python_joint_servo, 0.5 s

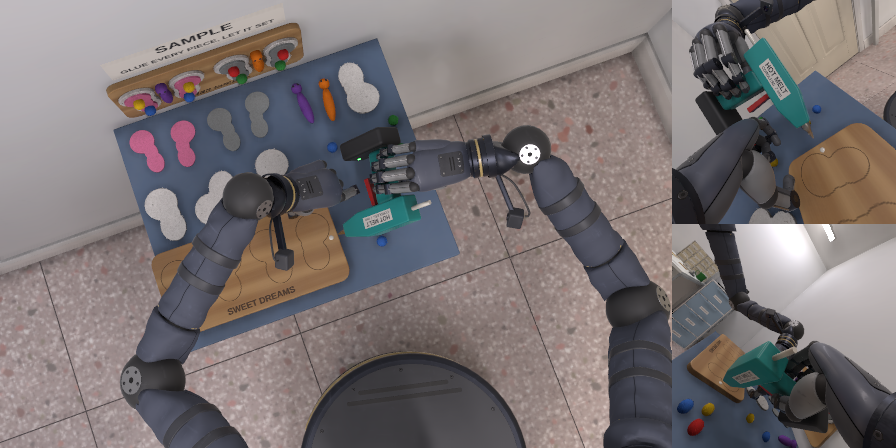R joints 47 22 -39 82 115 -62 -76, 552 29 911, 10 71 -69, -17 70 69, 22, tips 14 27 124, 20 64 125, 4 63 125, -13 63 122, -28 61 110. L joints 53 38 -49 92 84 -75 -38, 546 134 823, 0 0 -100, -22 98 0, 30, tips 16 -16 107, 16 -78 108, 6 -43 74, -10 -40 66, -22 -39 60. Torso joints 599. Base. Camera 318 136 2164, 14 -2 -99, -13 -99 0
right.servo_j([0.814, 0.383, -0.685, 1.425, 2.000, -1.090, -1.330])
right.gripper.move(0.022)
right.move_thumb(0.014, 0.027, 0.124)
right.move_index(0.020, 0.064, 0.125)
right.move_middle(0.004, 0.063, 0.125)
right.move_ring(-0.013, 0.063, 0.122)
right.move_little(-0.028, 0.061, 0.110)
left.servo_j([0.921, 0.667, -0.851, 1.605, 1.460, -1.315, -0.664])
left.gripper.move(0.030)
left.move_thumb(0.016, -0.016, 0.107)
left.move_index(0.016, -0.078, 0.108)
left.move_middle(0.006, -0.043, 0.074)
left.move_ring(-0.010, -0.040, 0.066)
left.move_little(-0.022, -0.039, 0.060)
torso.move(0.599)
base.move(0.000, 0.000, 0.000)

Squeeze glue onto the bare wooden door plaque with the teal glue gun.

right.servo_j([0.812, 0.323, -0.750, 1.431, 1.943, -0.980, -1.286])
right.gripper.move(0.007)
right.move_thumb(0.012, 0.060, 0.110)
right.move_index(0.020, 0.047, 0.119)
right.move_middle(0.004, 0.055, 0.121)
right.move_ring(-0.012, 0.059, 0.120)
right.move_little(-0.028, 0.060, 0.109)
left.servo_j([0.902, 0.712, -0.827, 1.597, 1.492, -1.321, -0.718])
left.move_thumb(0.016, -0.015, 0.107)
left.move_index(0.016, -0.078, 0.107)
left.move_ring(-0.010, -0.040, 0.067)
left.move_little(-0.021, -0.040, 0.060)
